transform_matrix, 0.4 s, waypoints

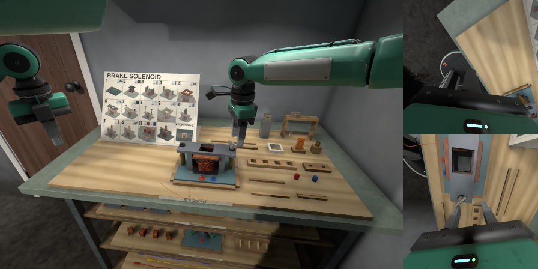R 438 -324 140, 1 0 -100, 100 9 1, 50. L 377 193 177, 1 0 -100, 64 -77 1, 0. Base. Camera -66 -195 448, 86 -2 -50, -3 -100 0
right matrix: -0.094 0.996 0.006 0.438 0.996 0.094 0.002 -0.324 0.002 0.006 -1.000 0.140; gripper: 0.050
left matrix: 0.772 0.636 0.006 0.377 0.636 -0.772 -0.005 0.193 0.002 0.008 -1.000 0.177; gripper: 0.000
base: 0.000 0.000 0.000

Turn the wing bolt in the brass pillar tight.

right matrix: -0.304 0.953 0.000 0.433 0.953 0.304 0.004 -0.278 0.004 0.001 -1.000 0.140
left matrix: 0.772 0.636 0.007 0.377 0.636 -0.772 -0.004 0.194 0.003 0.008 -1.000 0.177
base: 0.000 0.000 -0.001
